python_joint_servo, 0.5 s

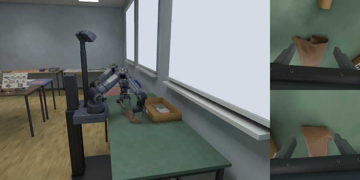R joints -34 71 -76 103 -111 -75 15, 441 -215 74, -8 33 -94, -97 -23 0, 90. L joints 35 48 49 126 -73 37 -9, 373 96 74, 8 -33 -94, 97 23 0, 90. Torso joints 595. Base. Camera 144 -1588 688, 19 95 -25, 98 -19 0
right.servo_j([-0.601, 1.239, -1.331, 1.795, -1.931, -1.300, 0.264])
right.gripper.move(0.090)
left.servo_j([0.614, 0.846, 0.851, 2.200, -1.282, 0.637, -0.159])
left.gripper.move(0.090)
torso.move(0.595)
base.move(0.000, 0.000, 0.000)

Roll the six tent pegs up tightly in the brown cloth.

right.servo_j([-0.791, 1.283, -1.355, 2.010, -1.827, -1.136, 0.215])
right.gripper.move(0.054)
left.servo_j([0.337, 0.879, 0.738, 2.251, -1.443, 0.731, 0.202])
left.gripper.move(0.052)
